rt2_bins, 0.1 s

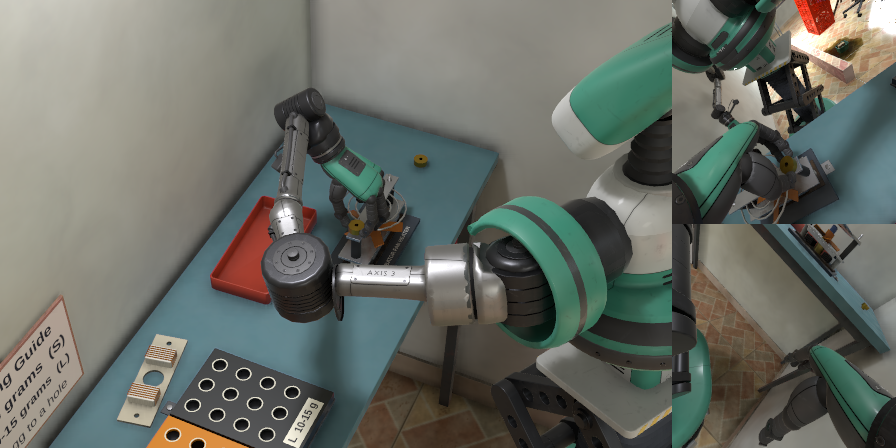R 262 -200 693, 0 0 -100, 71 71 0, 96, tips 15 -12 123, 21 106 124, 4 106 125, -12 107 122, -28 104 102. L 435 206 919, 1 -1 -100, 86 51 0, 19, tips 15 -29 124, 24 -63 126, 6 -63 125, -10 -40 64, -21 -39 58. Base. Camera -554 938 2123, 59 -41 -70, -57 -82 0

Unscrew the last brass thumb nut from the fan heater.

0 128 128 128 128 128 128 0 128 128 128 128 128 128 128 128 128 128 128 128 128 128 128 128 128 128 127 128 140 243 128 127 128 128 129 128 128 128 128 128 128 127 128 128 127 128 128 128
